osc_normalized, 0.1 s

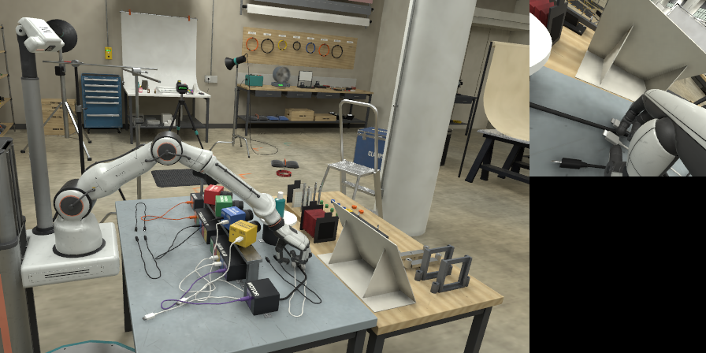R 835 -158 11, 0 0 -100, 94 -35 0, 10, tips 24 45 155, 24 91 160, 9 62 105, -14 57 94, -30 56 85. Base. Camera 141 -1392 836, 38 87 -31, 92 -38 8

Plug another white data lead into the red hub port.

[0.000, -0.002, -0.021, 0.000, 0.000, 0.000, 0.85, 0.000, 0.000, 0.000, 0.004, -0.005, -0.008, 0.000, 0.000, 0.000, 0.000, 0.000, 0.000, 0.000, 0.000, 0.000, 0.000, 0.000, 0.000]
